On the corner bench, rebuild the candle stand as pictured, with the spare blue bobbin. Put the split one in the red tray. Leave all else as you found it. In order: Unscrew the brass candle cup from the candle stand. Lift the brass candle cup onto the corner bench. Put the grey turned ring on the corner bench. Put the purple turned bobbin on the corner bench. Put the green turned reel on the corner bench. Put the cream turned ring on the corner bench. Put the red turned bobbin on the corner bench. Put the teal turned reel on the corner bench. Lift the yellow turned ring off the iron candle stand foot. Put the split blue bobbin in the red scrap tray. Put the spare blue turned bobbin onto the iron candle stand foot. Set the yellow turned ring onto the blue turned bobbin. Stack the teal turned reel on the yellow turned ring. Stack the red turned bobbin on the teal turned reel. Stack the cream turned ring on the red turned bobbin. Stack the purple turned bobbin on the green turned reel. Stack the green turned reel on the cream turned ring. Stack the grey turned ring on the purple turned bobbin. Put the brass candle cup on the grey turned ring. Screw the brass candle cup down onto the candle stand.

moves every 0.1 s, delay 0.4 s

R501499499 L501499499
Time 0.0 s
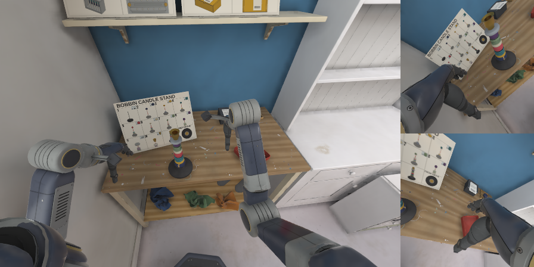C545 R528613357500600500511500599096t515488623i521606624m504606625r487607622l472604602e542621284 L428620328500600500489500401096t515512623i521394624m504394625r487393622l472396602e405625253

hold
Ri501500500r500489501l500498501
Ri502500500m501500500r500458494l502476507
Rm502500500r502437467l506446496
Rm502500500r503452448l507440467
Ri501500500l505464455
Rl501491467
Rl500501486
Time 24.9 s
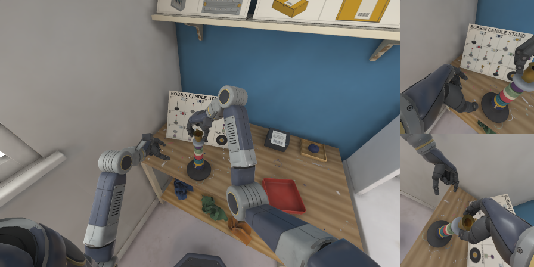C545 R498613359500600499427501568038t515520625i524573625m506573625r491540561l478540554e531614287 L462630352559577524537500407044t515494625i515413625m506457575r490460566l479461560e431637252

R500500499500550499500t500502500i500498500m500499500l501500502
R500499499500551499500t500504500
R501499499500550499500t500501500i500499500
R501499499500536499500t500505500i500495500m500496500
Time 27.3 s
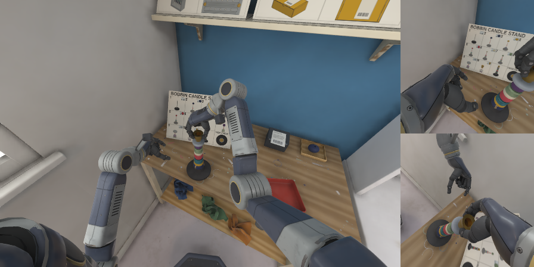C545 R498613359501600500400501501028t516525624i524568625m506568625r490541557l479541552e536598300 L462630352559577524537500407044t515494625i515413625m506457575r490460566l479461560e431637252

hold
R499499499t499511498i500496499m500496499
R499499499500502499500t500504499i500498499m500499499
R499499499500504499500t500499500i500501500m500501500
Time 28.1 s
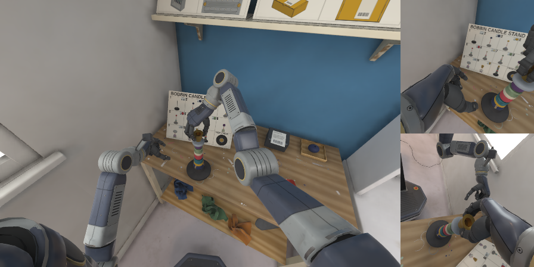C545 R498613359500600500408500461030t516524624i524568625m506569625r490543556l478542551e536589304 L462629352559577524537500407044t515494625i515413625m506457575r490460566l479461560e431637252

R501499498500550500500m500501500e491534475
R501499498500550500500
R501499499500550500500m500501500r500500503l500499503
R501499500500550499500r500498505
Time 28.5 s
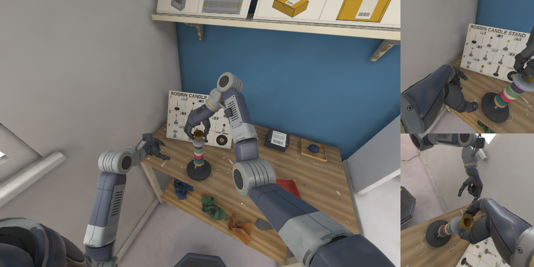C545 R498613359500600500400500503037t516521624i523572625m506572625r490543556l478542551e536603297 L462630352559577524537500407044t515494625i515413625m506457575r490460566l479461560e431637252

R500500499500550499500r501496505l501498506
R500500499500550500500t499500500r500498505l500499503
R500499499500550500500r500500504l500500503
R500499499500550499500r500501503l500500502
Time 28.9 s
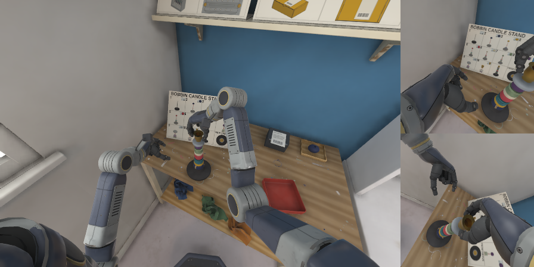C545 R499613359500600500430500571038t516520624i523573625m506573625r490543557l478541552e531614287 L462630352559577524537500407044t515494625i515413625m506457575r490460566l479461560e431637252

R500499499500550499500t500502500i500499500m500499500r500500503l501499503
R501499499500550499500t500505499
R501499498499548499500t500503500i500498500
R501499498499533499500t500504500i500496500m500496500
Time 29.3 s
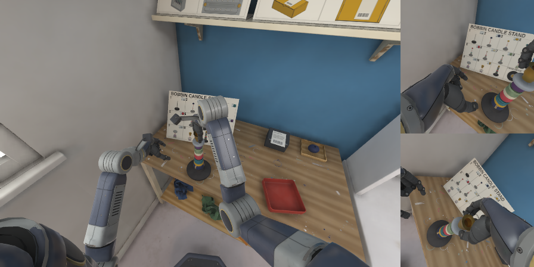C545 R498613359499600500499500600038t515520624i523573625m506573625r490540564l478540557e524615283 L462630352559577524537500407044t515494625i515413625m506457575r490460566l479461560e431637252

R501499499500514499500t500499500
R501499499500504499500i500496500m500496500
R501499499500499500500t501505499i500499500m501500500
R500500499500481500500t501511498i500497499m500498499r500500497l500500498
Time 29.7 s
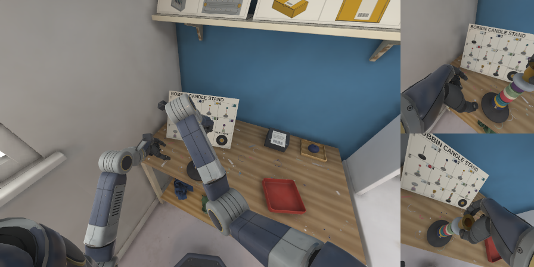C545 R498613359499600500564501576034t515523624i523572625m506572625r490540566l479539560e516607285 L462630352559577524537500407044t515494625i515413625m506457575r490460566l479461560e431637252

R500500498500460500500t502515497i499495498m500496498l501500497
R502499499500450500500t501513497m500495498r500500497
R502499499500448500500i499494499m500493498r500500497l501501497
R501499499500448501500t499512497r500500497
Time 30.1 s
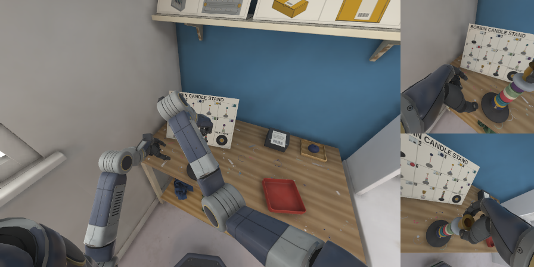C545 R498613359500600500566500575031t515523624i523569625m506569625r490540566l479539559e517608284 L462630352559577524537500407044t515494625i515413625m506457575r490460566l479461560e431637252

R501499500500448501500r500500497l500500498
R501499500500448501500m500494499r500500497l500500498
R501499499500448501500
R500499499500448501500t499513497i500495499m500495498r500501498l500501498e510484520
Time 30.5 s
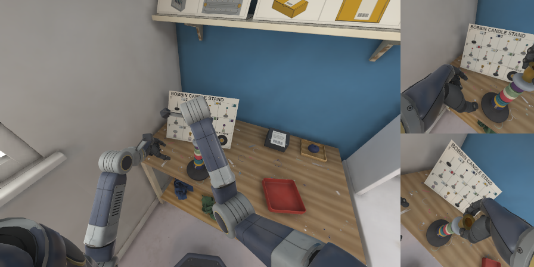C545 R498613359501600499498501600028t516525624i523569625m506569624r490540562l479540556e526615283 L462630352559577524537500407044t515494625i515413625m506457575r490460566l479461560e431637252

R500499500500448501500
R500499500499448501500
R500499499499448501500t498514497r500501499l500501499
R500499499500450501500
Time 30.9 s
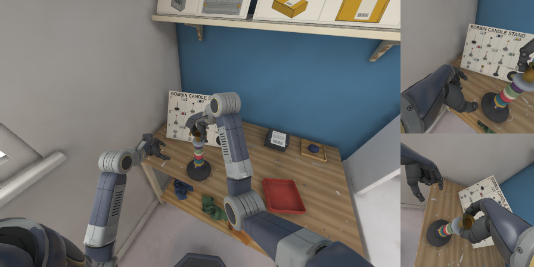C545 R498613359501600500428501569028t516525624i523568625m506569625r490540559l479540553e532612290 L462630352559577524537500407044t515494625i515413625m506457575r490460566l479461560e431637252

R500499499500453501500t498513497m500496499
R500499499500467500500t499506499i500498500m500498500
R499499499500486500500t500499500i499500500m500500499
R499499498499499500500t500498500i500501500m500501500r500499500
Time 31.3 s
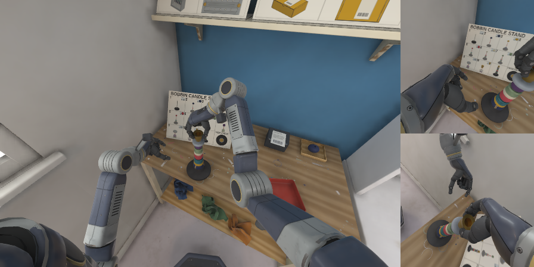C545 R498612359500600500400500498028t516525624i524568625m506568624r490541557l478541552e536598300 L462630352559577524537500407044t515494625i515413625m506457575r490460566l479461560e431637252

R500499498499504500500t499497500i500503500m500503500
R501500499500517500500i500503500
R501500499500534500500
R501500498500545500500l500499501
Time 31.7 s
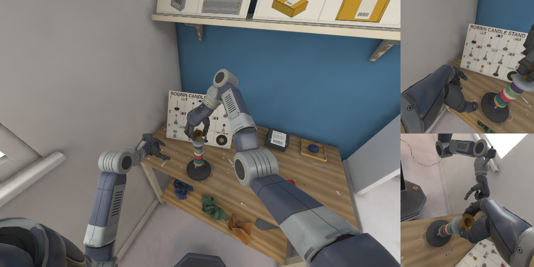C545 R498612359500600500408500460031t516523624i524569625m506569624r490541557l478541551e537589304 L462630352559577524537500407044t515494625i515413625m506457575r490460566l479461560e431637252

R501499498500549499500e491536475
R500499498500550499500i500501500m500501500r500500503l501499502
R500499499500550500500t500499500i500502500r500499504l501499504
R500499499500550500500m500502500r500500506l500499503
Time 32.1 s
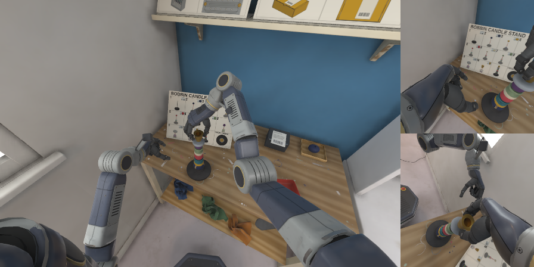C545 R498612359500600500400500495036t516521624i524572625m506572625r491541557l478541551e537602298 L462630352559577524537500407044t515494625i515413625m506457575r490460566l479461560e431637252

R501499499500550500500
R501499499500550499500r499501503l500500502
R500499499500550499500t499500500r499500502
R499500499500550499500r500500502
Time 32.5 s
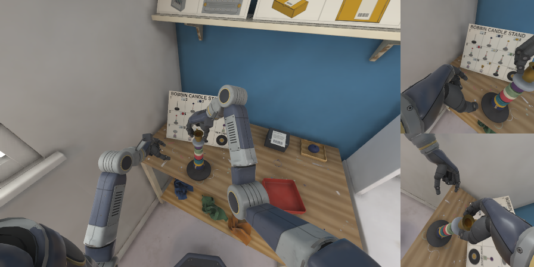C545 R499613359500600500425500566037t516520624i524573625m506573625r491540560l479540555e532613288 L462630352559577524537500407044t515494625i515413625m506457575r490460566l479461560e431637252

R500500499500550499500m500500501l500500502
R501499499500550499500t500502500i500499500r500500501l501500502
R501499499500550499500t501507499i500497499m500498499r500500499l501500501
R500499498500540499500t500505500i500495500m500495500r500500501l500500501
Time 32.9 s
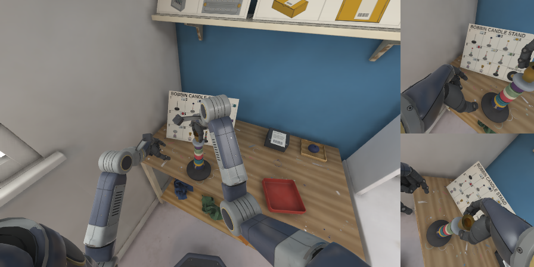C545 R499613359499600499491500600039t515520624i524574625m506574625r490540565l478539557e525615283 L462630352559577524537500407044t515494625i515413625m506457575r490460566l479461560e431637252

R500498498500521499500t500501500m500495500
R502499499500507499500t500498500i500497500m500496500r500500501
R502500499499502500500t501503500i499500500m500500499
R501499499499489500500t501510498i499498499m500499499r500500497l501500498
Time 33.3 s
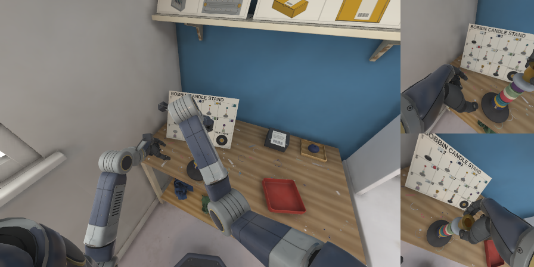C545 R499613359499600500561500580034t515523624i524572625m506573625r490540565l479539559e516607285 L462630352559577524537500407044t515494625i515413625m506457575r490460566l479461560e431637252

R500499499500468500500t501516497i499496499m500496498
R501500499500453501500t501514497i500495499m500495499r500500497l501500497
R502499499500448501500i500494499m500493498r500500497
R501499500500448501500r500500497l500500498
